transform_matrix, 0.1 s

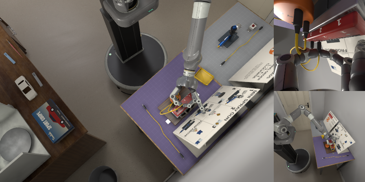R 718 -90 123, 58 -63 -51, 73 68 0, 0, tips 0 -14 157, 30 111 168, 0 9 159, -30 112 168. Base. Camera 903 -377 1388, -30 10 -95, 56 82 -9
matrix: -0.350 0.732 0.584 0.718 0.374 0.681 -0.630 -0.090 -0.859 -0.002 -0.512 0.123; gripper: 0.000; thumb: 0.000 -0.014 0.157; index: 0.030 0.111 0.168; middle: 0.000 0.009 0.159; ring: -0.030 0.112 0.168
base: 0.000 0.000 0.000

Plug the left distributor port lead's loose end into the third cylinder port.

matrix: -0.350 0.732 0.584 0.718 0.374 0.681 -0.630 -0.090 -0.859 -0.002 -0.512 0.122; gripper: 0.001; thumb: 0.000 -0.001 0.150; index: 0.030 0.109 0.170; middle: 0.000 -0.011 0.146; ring: -0.030 0.106 0.172
